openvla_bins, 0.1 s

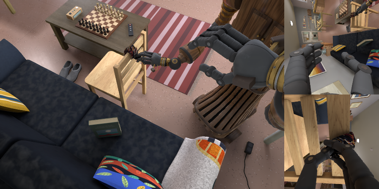R -20 -238 1283, -95 -21 22, -9 -53 -85, 0, tips 0 -2 142, 23 -11 140, 0 13 150, -23 -7 143. L 139 -89 448, -62 -34 71, 31 72 62, 55, tips 0 37 145, 23 -35 147, 0 -36 147, -23 -35 147. Camera 1688, -2 -51 -86

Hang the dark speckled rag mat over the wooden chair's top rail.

127 128 128 128 128 128 0 128 128 128 128 128 128 128 128 128 128 128 128 128 129 127 128 128 128 113 128 128 128 128 128 128 128 128 128 128 128 128
